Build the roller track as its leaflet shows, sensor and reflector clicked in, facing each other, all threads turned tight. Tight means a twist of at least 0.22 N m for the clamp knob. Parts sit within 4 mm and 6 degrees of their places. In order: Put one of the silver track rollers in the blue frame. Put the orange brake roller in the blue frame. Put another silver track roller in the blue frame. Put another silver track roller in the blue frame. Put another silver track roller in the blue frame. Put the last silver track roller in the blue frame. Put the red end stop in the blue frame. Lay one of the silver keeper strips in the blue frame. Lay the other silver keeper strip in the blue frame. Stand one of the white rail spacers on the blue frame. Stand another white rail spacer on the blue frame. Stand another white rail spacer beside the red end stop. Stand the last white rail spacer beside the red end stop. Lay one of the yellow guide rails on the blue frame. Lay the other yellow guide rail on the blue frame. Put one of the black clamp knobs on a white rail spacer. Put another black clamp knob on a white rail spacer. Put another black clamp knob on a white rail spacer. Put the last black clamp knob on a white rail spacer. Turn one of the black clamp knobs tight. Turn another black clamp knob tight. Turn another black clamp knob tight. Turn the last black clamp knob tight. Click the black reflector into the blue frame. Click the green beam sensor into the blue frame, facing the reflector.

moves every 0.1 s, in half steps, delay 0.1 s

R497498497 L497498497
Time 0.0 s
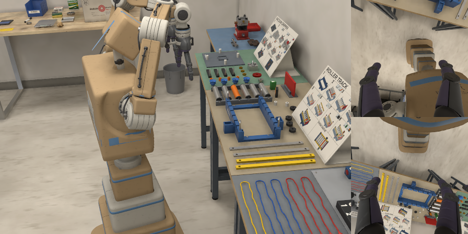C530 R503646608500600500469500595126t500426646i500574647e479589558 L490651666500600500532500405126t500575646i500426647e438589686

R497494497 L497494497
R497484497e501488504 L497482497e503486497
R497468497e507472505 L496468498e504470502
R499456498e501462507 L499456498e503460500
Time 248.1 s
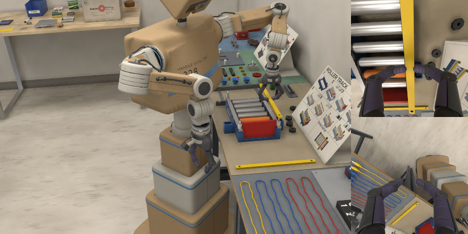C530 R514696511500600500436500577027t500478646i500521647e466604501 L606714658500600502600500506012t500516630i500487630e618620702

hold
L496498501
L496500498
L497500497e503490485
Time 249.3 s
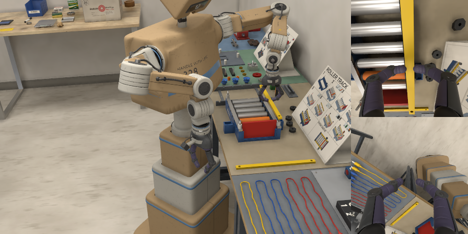C530 R514696511500600500436500577027t500478646i500521647e466604501 L606715658500600502600500506012t500516630i500487630e618620702

L494498499
L497500497
L500500497
L502498499
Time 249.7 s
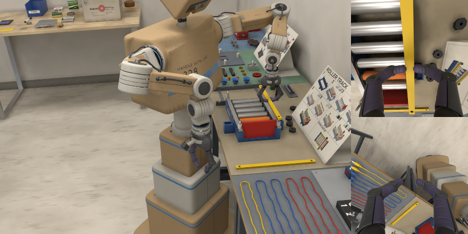C530 R514696511500600500436500577027t500478646i500521647e466604501 L606715657500600502600500506012t500515630i500486630e618620701

L503498500
L503500503
L499500506
L497500505
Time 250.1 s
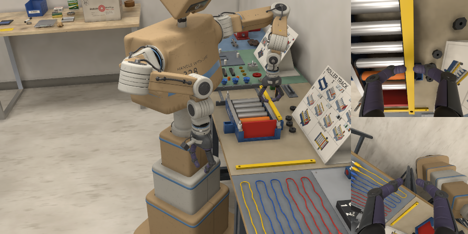C530 R514696511500600500436500577027t500478646i500521647e466604501 L606716658500600502600500506012t500515629i500486630e618620701

hold
L496498501
L496498498
hold
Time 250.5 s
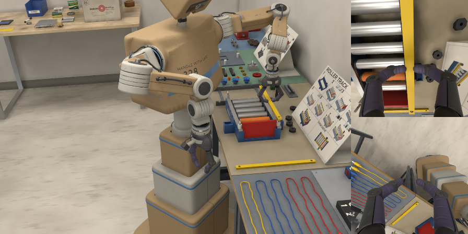C530 R514696511500600500436500577027t500478646i500521647e466604501 L606716658500600502600500506012t500515629i500486630e618620701

hold
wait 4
L498500501
L498504501
L497506503
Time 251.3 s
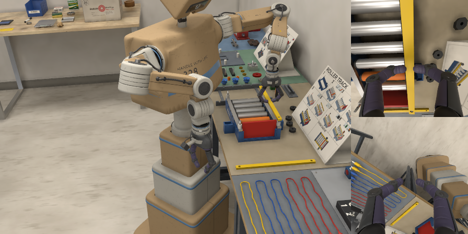C530 R514696511500600500436500577027t500478646i500521647e466604501 L606716658500600502600500506012t500515629i500486630e619621701

L498502504
L498500504
L496500501
hold
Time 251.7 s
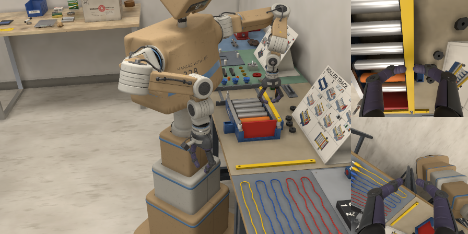C530 R514696511500600500436500577027t500478646i500521647e466604501 L606718658500600502600500506012t500515629i500486630e618621701

L496498498
L497500497
L500500497
L501498502
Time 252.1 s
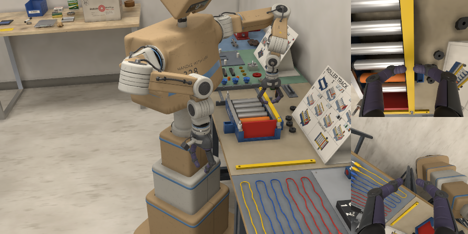C530 R514696511500600500436500577027t500478646i500521647e466604501 L606718658500600502600500506012t500515630i500486630e619622700

L500498503
L500500503
L498500504
L495500504
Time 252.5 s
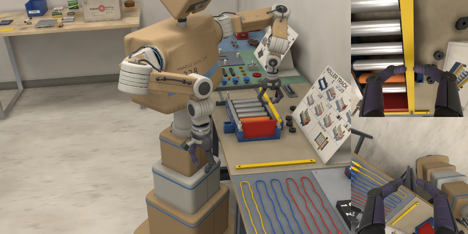C530 R514696511500600500436500577027t500478646i500521647e466604501 L606719658500600502600500506012t500515629i500486630e619622701

L494500502
L494498499
L496498498
L499500498
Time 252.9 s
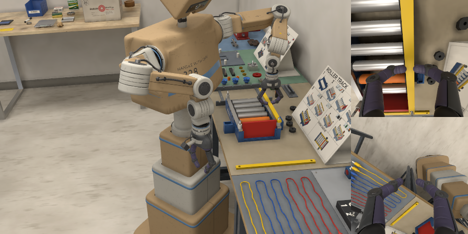C530 R514696511500600500436500577027t500478646i500521647e466604501 L606719658500600502600500506012t500515630i500487630e619622700

hold
L498498501
hold
hold
L498498501
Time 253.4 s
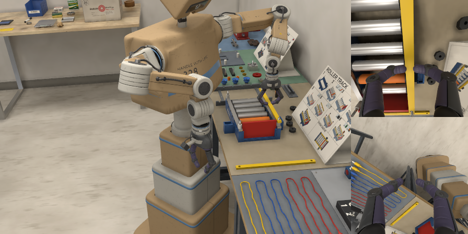C530 R514696511500600500436500577027t500478646i500521647e466604501 L606720658500600502600500506012t500515630i500486630e619622700

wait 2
L498500501499500498500t500487492i500517491
L498504501497500500500t500495497i500507497
L498502501497500500500t500501500i500499500
Lt500503500i500497500
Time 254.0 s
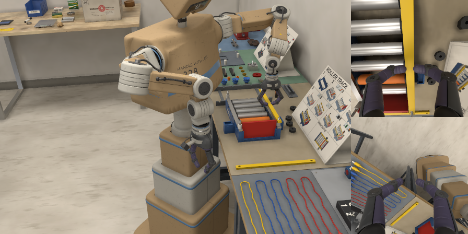C530 R514696511500600500436500577027t500478646i500521647e466604501 L606720658500600501600500506013t500516630i500486630e619623701

Lt500505500i500495500
Lt500507500i500492500
Lt500504500i500494500
Li500497500
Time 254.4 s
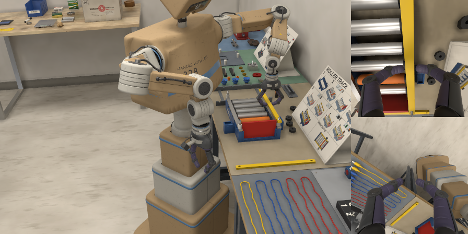C530 R514696511500600500436500577027t500478646i500521647e466604501 L606720658500600501600500506025t500522630i500480630e618623701

hold
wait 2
L498480501
L497460497500504500500
L499454480500512500500
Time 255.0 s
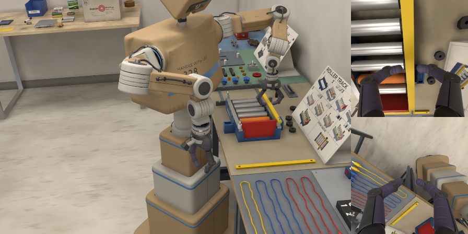C530 R514696511500600500436500577027t500478646i500521647e466604501 L606719658500600500600500506028t500523630i500478630e618622702

L503456459500524500500
L506472428500540500500e515472423
L509490403500554500500e516478395
L511498389500562500500
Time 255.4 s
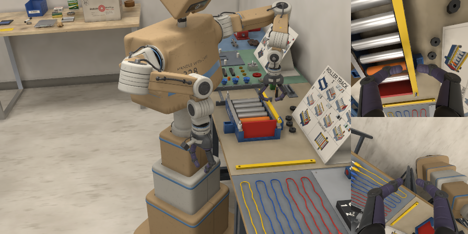C530 R514696511500600500436500577027t500478646i500521647e466604501 L607711648500600500599500487028t500523630i500478630e620617693

L509496387500564500500
L510496384500564500500
L511498389497564500500
L510498392497562500500
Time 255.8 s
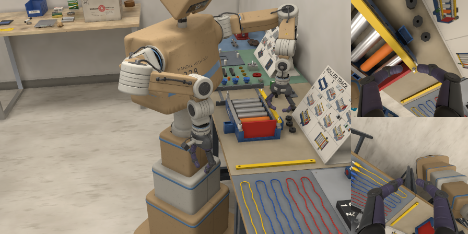C530 R514696511500600500436500577027t500478646i500521647e466604501 L610711623500600501582501443028t500523630i500478630e620615668

L511496393497560500500
L510496407499552498500
L508498430497540497500
L506498457496528498500
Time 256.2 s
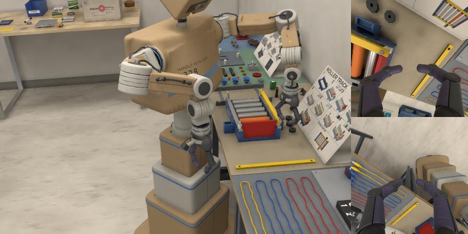C530 R514696511500600500436500577027t500478646i500521647e466604501 L612711600499600501549502413028t500523630i500478630e613615647

L506496475497516500500
L502496490499508498500
L500498500499502498500
hold
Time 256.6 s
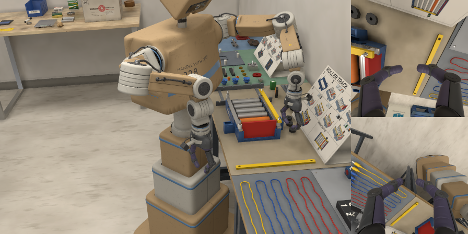C530 R514696511500600500436500577027t500478646i500521647e466604501 L613710592500600500535500406028t500523630i500478630e610615641

hold
hold
hold
L501500507
hold
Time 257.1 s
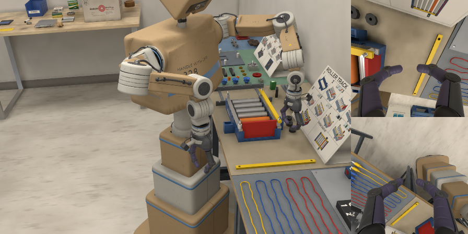C530 R514696511500600500436500577027t500478646i500521647e466604501 L613711592500600500535500406028t500523630i500478630e610615641

L501498504
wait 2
B500500499
B500501491
B498504476
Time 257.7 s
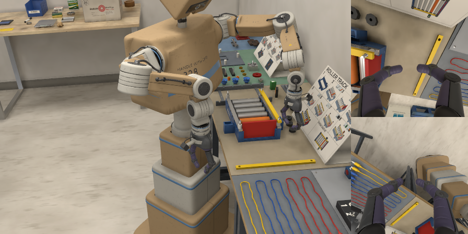C530 R514696511500600500436500577027t500478646i500521647e466604501 L613711592500600500535500406028t500523630i500478630e610615641

B496507460
B495508448
B495510439
B495510438
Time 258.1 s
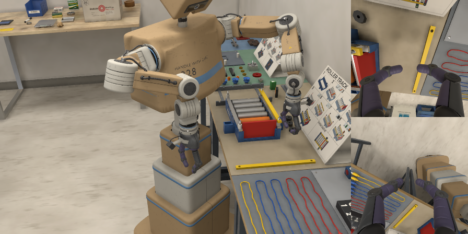C530 R501696513500600500445500583027t500478646i500521647e452604509 L609711583500600500525500403028t500523630i500478630e612615632

B495509442
L501498504 B496508453
B497506468
B499502485
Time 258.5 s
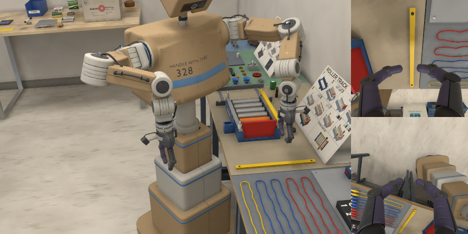C530 R483696519500600500459500591027t500478646i500521647e434604523 L601711570500600500508500400028t500523630i500478630e612615617

hold
hold
hold
hold
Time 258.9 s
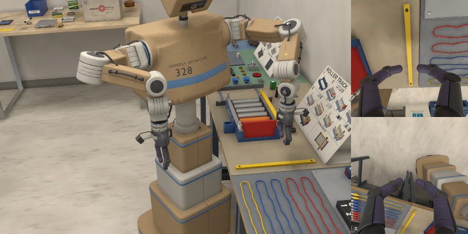C530 R480696520500600500462500593027t500478646i500521647e431604525 L600711567500600500505500400028t500523630i500478630e611615615

hold
hold
hold
hold
hold
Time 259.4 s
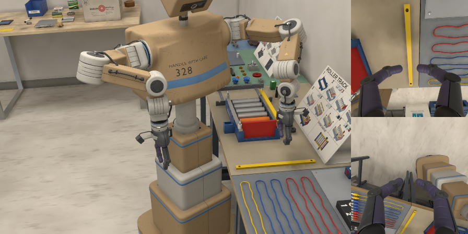C530 R480696520500600500462500592027t500478646i500521647e431604525 L600711567500600500505500400028t500523630i500478630e611615615

L498498504
hold
hold
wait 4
L497514503
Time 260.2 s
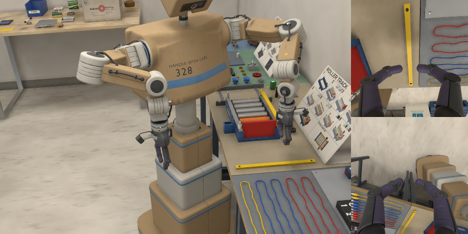C530 R480696520500600500462500592027t500478646i500521647e431604525 L599711568500600500505500400028t500523630i500478630e611615615

L491534502
L485558504
L481578505
L480588504
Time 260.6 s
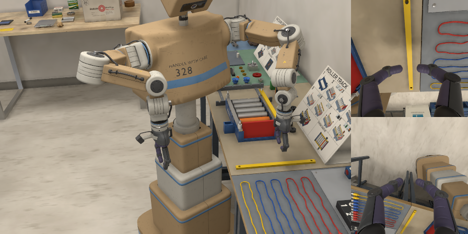C530 R480696520500600500462500592027t500478646i500521647e431604525 L597721568500600500505500400028t500523630i500478630e610620613

L483586504
L490568503
L495552504t500493500i500505500
L501534504
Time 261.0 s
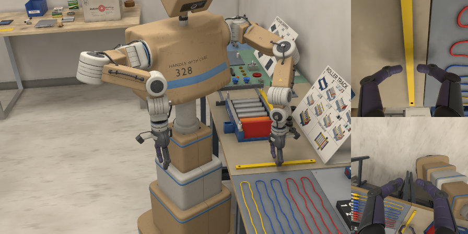C530 R480696520500600500462500592027t500478646i500521647e431604525 L594738568500600501505501400027t500522630i500478630e605634610

L501518502i500505500
L500508503i500505500
Lt500504500i500502500
Lt500498498i500508496
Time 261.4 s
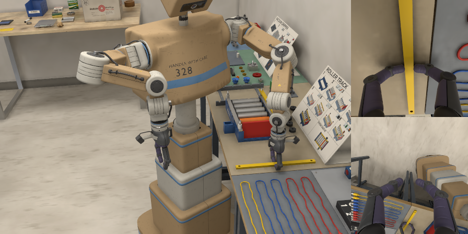C530 R480696520500600500462500592027t500478646i500521647e431604525 L594743568500600500505500400016t500516630i500484631e604638609

Lt500490494i500516490
L500496503500498500500t500485491i500522485
Li500520487
Lt500485492i500522486
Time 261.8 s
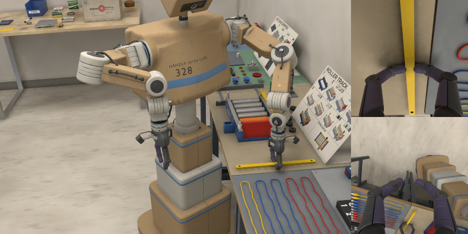C530 R480696520500600500462500592027t500478646i500521647e431604525 L594743568500600500506500400013t500516629i500486629e604638610

hold
L503488503
L503476503i500523485
L500448503
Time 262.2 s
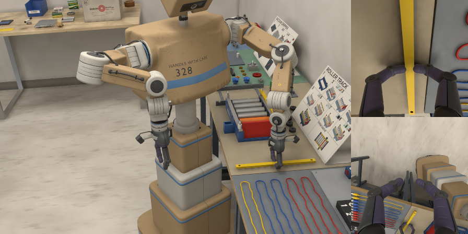C530 R480696520500600500462500592027t500478646i500521647e431604525 L594741568500600500506500400012t500515629i500486630e604637610

L497420505
L496398511500494500500
L489388519500486500500
L476394534501472502500e523428522
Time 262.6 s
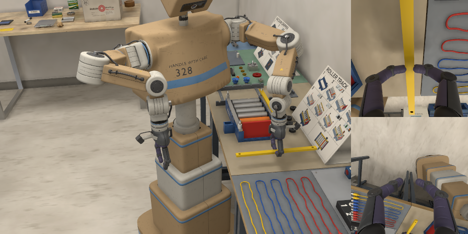C530 R480696520500600500462500592027t500478646i500521647e431604525 L593723568500600499509499400012t500515629i500486630e609626612

L462410551501456502500e518446522
L450442566503442500500e519474521
L444470574503432500500e509486511
L442490575503432503500e501490504
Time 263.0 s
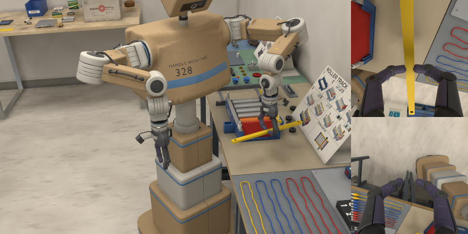C530 R480696520500600500462500592027t500478646i500521647e431604525 L584707580501600499543498410012t500515629i500486630e614615617

L439496577503430503500e496494498
L441498576501430502500e487492490
L442500575503432500500e482492484
L447500568503440500500e479498481
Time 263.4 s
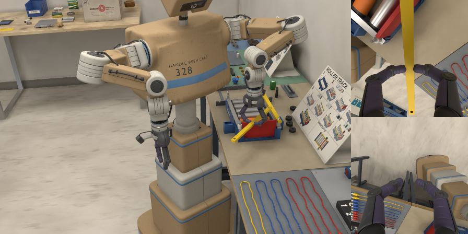C530 R480696520500600500462500592027t500478646i500521647e432604525 L572707595501600499583499444012t500515629i500486630e614612617

L456498556501452502500
L470498539501466502500
L484498525501478502500
L493498513
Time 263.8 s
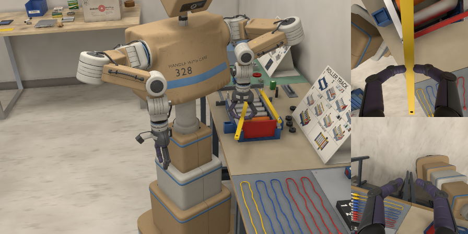C530 R480696520500600500462500592027t500478646i500521647e432604525 L563707605501600499596499474012t500515629i500486630e609612613

L497498505501498502500
hold
hold
B499500500
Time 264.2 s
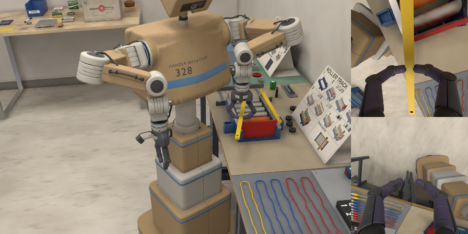C530 R480696520500600500462500592027t500478646i500521647e432604525 L563707606500600500597500476012t500515629i500486630e609612613

B494503509
B484509526
B472514543
B464517555
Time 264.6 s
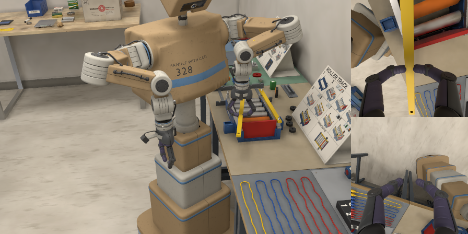C530 R486697523500600501457499590027t500478646i500521647e435604526 L564707614500600500598500481012t500515629i500486630e609612621

B461518560
B461518561
B466516553
B473513542
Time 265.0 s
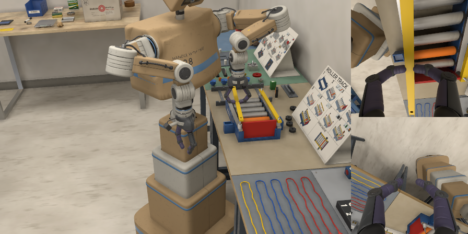C530 R503696542500600500442500581027t500478646i500521647e452604534 L563707645500600500600500499012t500515629i500486630e607612657

B484508525
hold
hold
hold
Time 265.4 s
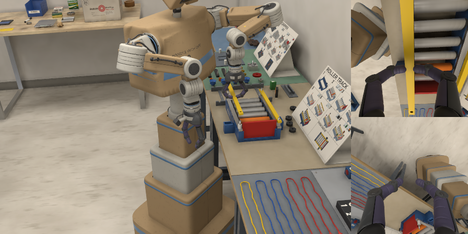C530 R508696548500600500437500577027t500478646i500521647e460604539 L562707655500600500600500505012t500515629i500486630e604613675

hold
hold
hold
hold
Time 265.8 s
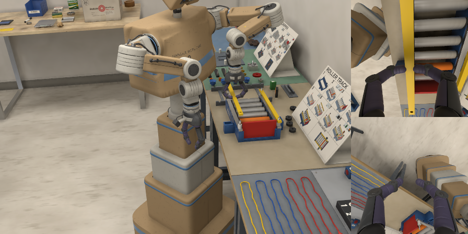C530 R508696548500600500437500577027t500478646i500521647e460604539 L562707654500600500600500505012t500515629i500486630e604612674

hold
hold
hold
hold
hold
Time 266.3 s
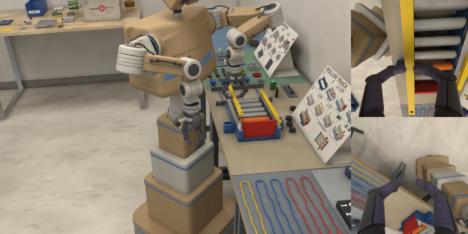C530 R508696548500600500437500577027t500478646i500521647e460604538 L562707654500600500600500505012t500515629i500486630e604613674

hold
hold
L501498504
hold
L498498504
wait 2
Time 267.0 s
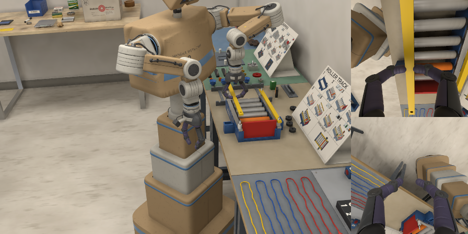C530 R508696548500600500437500577027t500478646i500521647e460604538 L562707654500600500600500505012t500515629i500486630e604613674

hold
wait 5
L499510506
L498522507500498500500
L499526506
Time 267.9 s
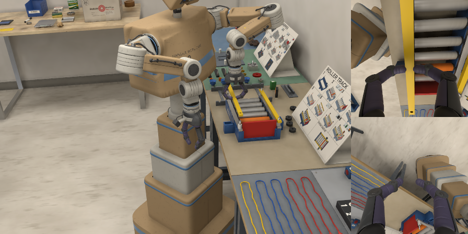C530 R508696548500600500437500577027t500478646i500521647e460604538 L562709655500600500600500505012t500515629i500486630e604614674

L499522506
L498510504502500499500
hold
hold
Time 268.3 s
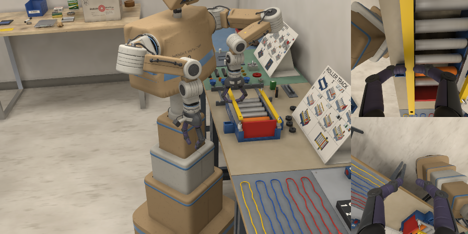C530 R508696548500600500437500577027t500478646i500521647e460604538 L562713655500600501600500506012t500515629i500486630e604618673

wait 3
L500500503
L500506503501500502500
L498506504503500500500
L498504507
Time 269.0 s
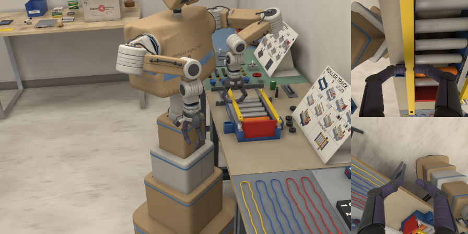C530 R508696548500600500437500577027t500478646i500521647e460604538 L562714655500600501600500506012t500515629i500486630e604619672

hold
L497500503
L497500500
L499500498
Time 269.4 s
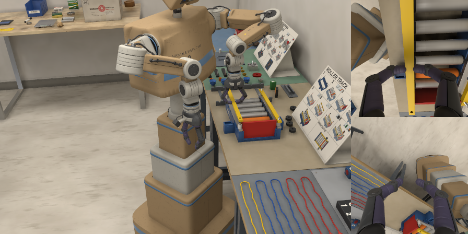C530 R508696548500600500437500577027t500478646i500521647e460604538 L561715655500600502600500506012t500515629i500486630e603619672

L502498499
L503498500
L504500502
L502500506
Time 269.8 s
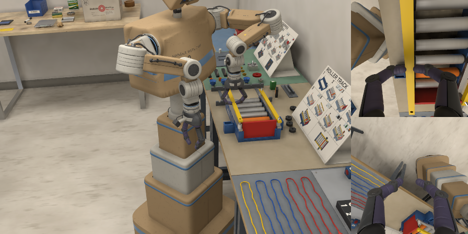C530 R508696548500600500437500577027t500478646i500521647e460604538 L562715654500600502600500506012t500515629i500486630e603620672

L501498507
L499500508
L497500505
L494500505
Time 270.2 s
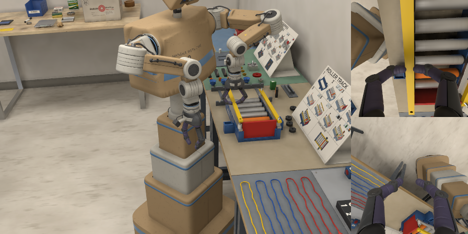C530 R508696548500600500437500577027t500478646i500521647e460604538 L562715655500600502600500506012t500515629i500486630e604620672

L494500502
L497500500
L502500499
L504498502
